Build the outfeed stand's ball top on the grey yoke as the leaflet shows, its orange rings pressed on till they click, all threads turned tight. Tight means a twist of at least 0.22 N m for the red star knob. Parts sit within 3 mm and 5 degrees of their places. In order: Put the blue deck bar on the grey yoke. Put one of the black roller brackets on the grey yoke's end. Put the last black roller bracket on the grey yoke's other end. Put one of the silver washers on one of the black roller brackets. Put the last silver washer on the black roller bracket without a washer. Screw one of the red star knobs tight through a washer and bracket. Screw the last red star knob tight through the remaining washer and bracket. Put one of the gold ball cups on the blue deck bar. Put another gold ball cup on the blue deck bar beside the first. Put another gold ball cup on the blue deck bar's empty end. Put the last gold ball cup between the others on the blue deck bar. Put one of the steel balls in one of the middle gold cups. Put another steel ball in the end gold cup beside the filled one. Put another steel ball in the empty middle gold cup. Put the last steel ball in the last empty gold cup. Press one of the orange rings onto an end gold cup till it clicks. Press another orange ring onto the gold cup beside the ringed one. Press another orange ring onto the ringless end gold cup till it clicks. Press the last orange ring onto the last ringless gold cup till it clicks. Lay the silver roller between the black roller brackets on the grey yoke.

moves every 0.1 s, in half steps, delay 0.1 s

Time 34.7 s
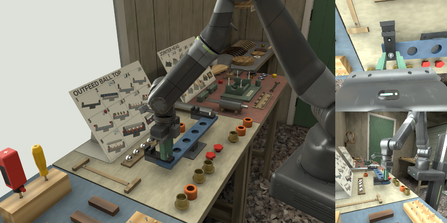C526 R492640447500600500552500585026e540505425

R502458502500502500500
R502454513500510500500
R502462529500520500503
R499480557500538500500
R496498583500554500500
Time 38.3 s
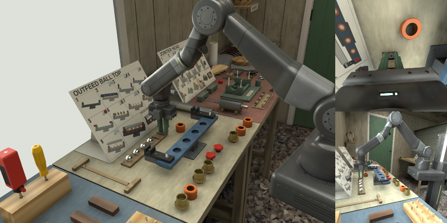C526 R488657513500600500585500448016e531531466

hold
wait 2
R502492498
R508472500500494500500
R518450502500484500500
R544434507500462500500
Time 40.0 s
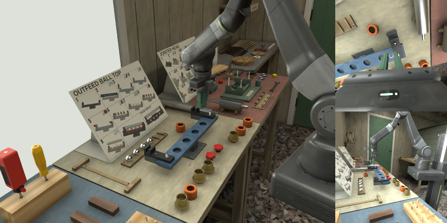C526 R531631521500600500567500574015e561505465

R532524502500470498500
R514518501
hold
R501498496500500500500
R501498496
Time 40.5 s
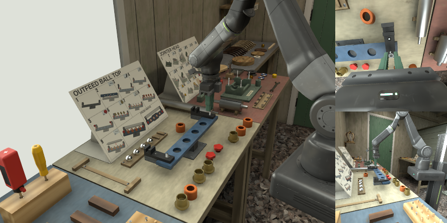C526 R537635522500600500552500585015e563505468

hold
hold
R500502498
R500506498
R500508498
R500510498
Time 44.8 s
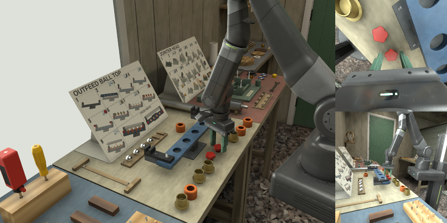C526 R540656479500600500445500583048e547508455

R502498498
hold
hold
R502496500
R502476502500498500500
R500452508500492500500
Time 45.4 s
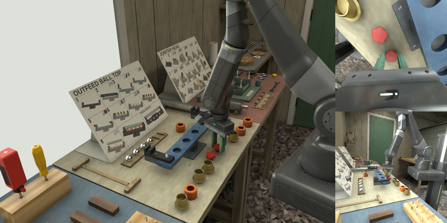C526 R540657479500600500445500583033e547509455

R501432525500474502500
R499424545500458502500
R498430563500442500500
R498444573500430498500
R496458579500426500500
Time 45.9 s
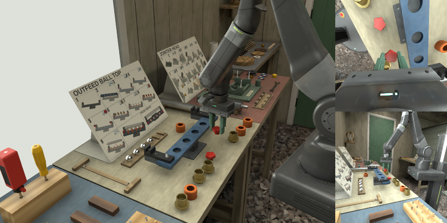C526 R540640488499600500422500563033e561498452

R496466579502426500500
R497472577502426500500
R497478575502426500500
R498486573500430500500
R497494565500436500500
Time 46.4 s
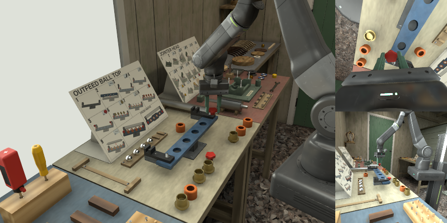C526 R538631510500600500400500497033e566499460

R499506547502454500500
R498516528502472500500
R500512512500486500500
hold
hold
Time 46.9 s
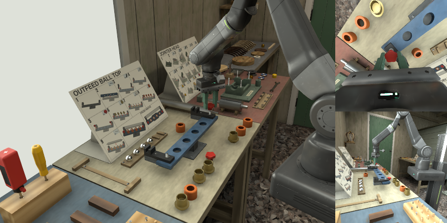C526 R538633521500600499408500460033e564504467

R501498496502500500500
R500498498
hold
R500500500
R502506498
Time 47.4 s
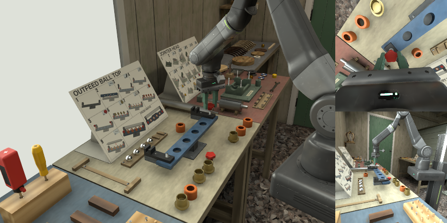C526 R538633521500600500408500460033e564504467

R502514498
R500518498
R500518498500508500500
R500516498500544500500
R500514500500584500500
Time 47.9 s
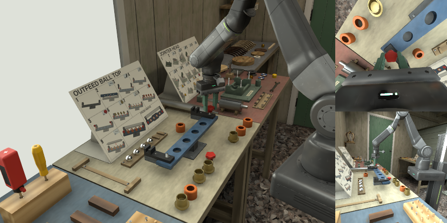C526 R538636521500600500406500466033e563505468

R502500500500604500500
R502500500500608500500
R502500500500606500500
R502500500500606500500
R502500500500608500500
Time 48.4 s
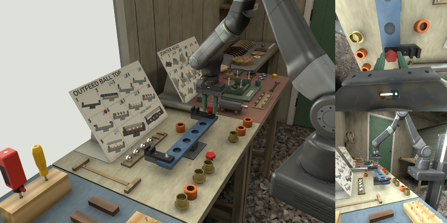C526 R537637521500600500419500558033e562506469

R502500500500608500500
R502500500500608500500
R502500500500608500500
R502500500500606500500
R502500500500606500500
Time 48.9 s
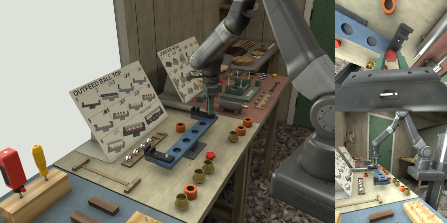C526 R537637521500600500507500600033e562506469

R502500498500608500500
R502500498500608500500
R502500498500608500500
R502500498500608500500
R502500498500606500500
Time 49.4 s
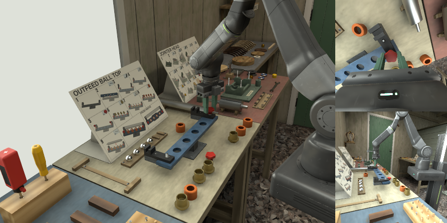C526 R538637521500600500588500547033e562506469

R502498498500606500500
R502498498500608500500
R502498498500608500500
R502498498500606500500
R502498498500606500500
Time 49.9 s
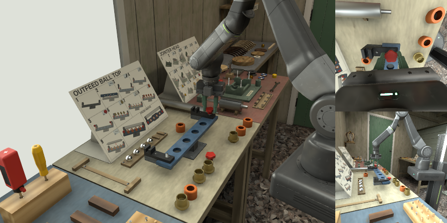C526 R538637521500600500587500450033e562506469

R500498498500606500500
R500498498500606500500
R500498498500606502500
R500498500500608502500
R500498500500606502500
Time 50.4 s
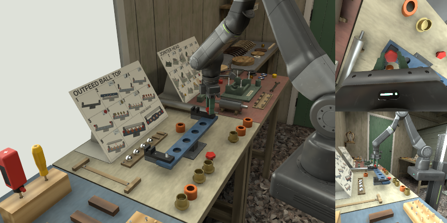C526 R538637521500600500504500400033e562506469

R500498500500598500500
R500498500500562500500
R500498500500522502500
hold
hold
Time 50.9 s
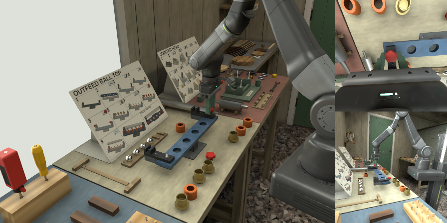C526 R538637521500600500449500414033e562506469

R500498500500500500512
hold
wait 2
R502498498500492500500
R502498498500454500500
R500500498500414502500
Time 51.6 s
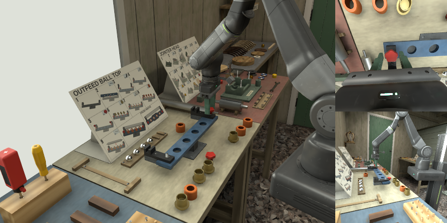C526 R538637521500600500455500411045e562506469

R500500498500398502500
R502498498500394500500
R502498498500394500500
R500498498500394500500
R500498498502394500500
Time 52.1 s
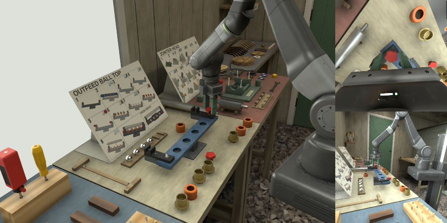C526 R538637521500600499548500412045e562506469

R500498498502394500500
R500500498500394500500
R500500498498394500500
R502498498500394500500
R502498498500394500500
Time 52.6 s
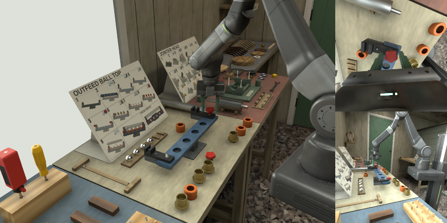C526 R538637521500600500600500494045e562506469

R500498498500394500500
R500500500500394500500
R500498500500394500500
R500498498500394500500
R500498498500394502500
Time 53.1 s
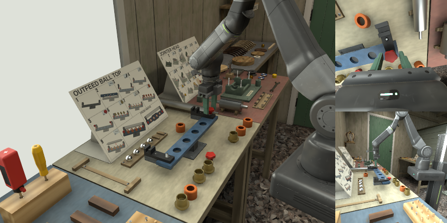C526 R538637521500600500558500581045e562506469

R502500498500394502500
R502500498502394500500
R500498498502392500500
R500498498500392500500
R502498498500394500500
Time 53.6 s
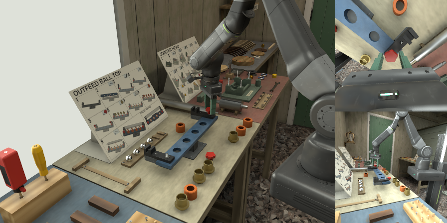C526 R538637521500600500462500592045e562506469

R502498498502394500500
R500498498502394500500
R500500498500394500500
R500500500500394500500
R500498500500394500500
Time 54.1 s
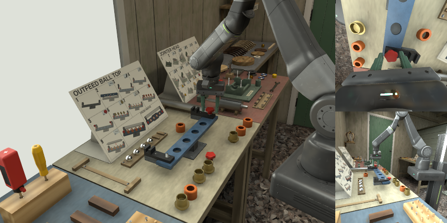C526 R538637521500600500401500517045e562506469

R500498498500402500478
R500498498500440500500
R502498498500478500500
hold
hold
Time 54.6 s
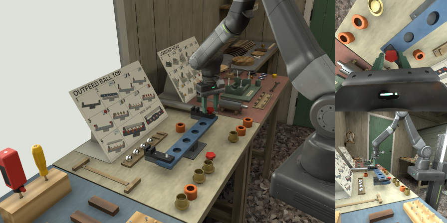C526 R538637521500600500408500460034e562506469

hold
R502500498500508500500
R502500498500546500500
R502500498500586500500
R502500498500602500500
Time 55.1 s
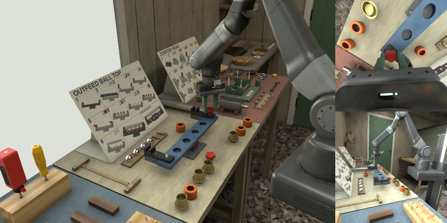C526 R538637521500600500401500483033e562506469

R502500498500606500500
R502498498500606500500
R500498498500606500500
R500498498500606500500
R500498498500606500500
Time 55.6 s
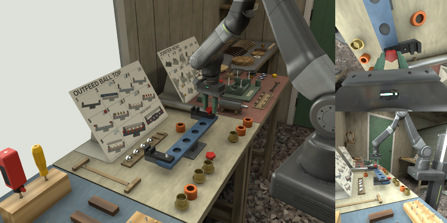C526 R538637521500600500433500574033e562506469

R500498500500606500500
R500498500500608500500
R500498500500608500500
R500498500500606500500
R500498500500606500500
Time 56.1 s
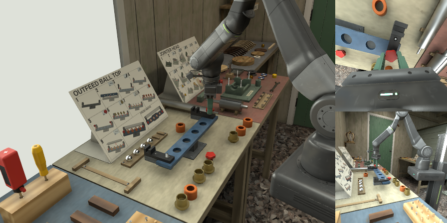C526 R538637521500600500527500596033e562506469

R500498500500606500500
R500498500500606500500
R500498500500606500500
R502498500498606500500
R502498500498606500500
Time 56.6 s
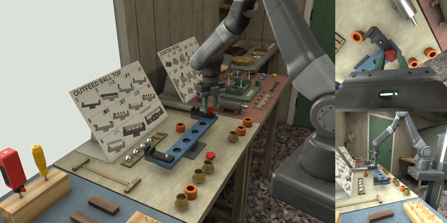C526 R538637521500600500596500529033e562506469

R502498500500606500500
R502498500500606500500
R502498500500608500500
R502498500500608500500
R502498500500606500500
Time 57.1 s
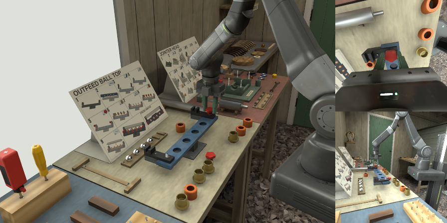C526 R537637521500600500575500434033e562506469

R502498500500606500500
R502498500500606500500
R502498500500606500500
R502498500500606500500
R502498500500600500500
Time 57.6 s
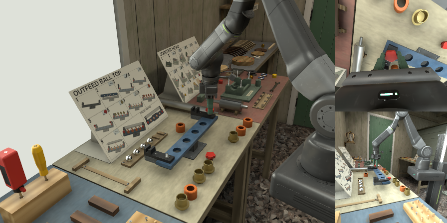C526 R537637521500600500484500401033e562506469

R502498500500562500500
R502496498500522500500
hold
hold
R502496498500500500512
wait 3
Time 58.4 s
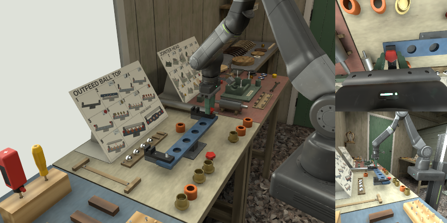C526 R537637521500600500448500414033e562506469

hold
hold
R500500500500492500500
R500500500500454500500
R502500498500414500500
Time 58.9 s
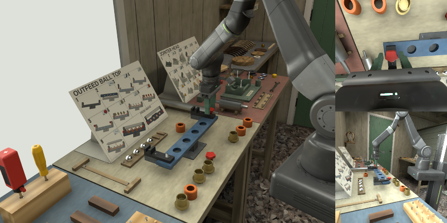C526 R538637521500600500450500413045e562506469

R502498498500398500500
R500498498500394500500
R500498498500394500500
R500500498500394500500
R500500498500394502500
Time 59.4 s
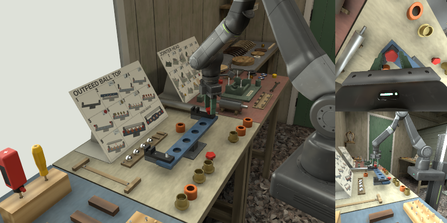C526 R538637521500600500539500408045e562506469

R500498498500394502500
R502498498500394500500
R502498498500394500500
R500498498500394500500
R500498500502394500500
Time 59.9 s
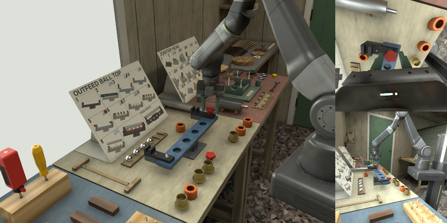C526 R538637521500600499599500484045e562506469

R500500498502394500500
R500500498500394500500
R500500498500394500500
R502500498500394500500
R502500498500394500500
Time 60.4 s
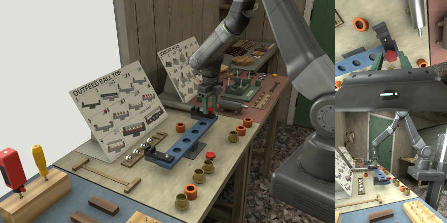C526 R538637521500600500566500575045e562506469

R500498498500394500500
R500498498500394500500
R500498500500392500500
R502500500500392500500
R502500498502394500500
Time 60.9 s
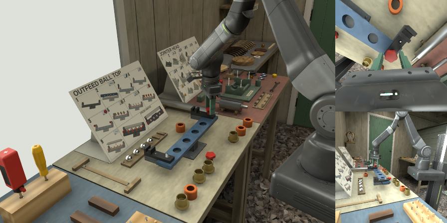C526 R538637521500600499472501596045e562506469

R500498498502394500500
R500498498500394500500
R500498498500394500500
R500498498500394502500
R500498498500394502500
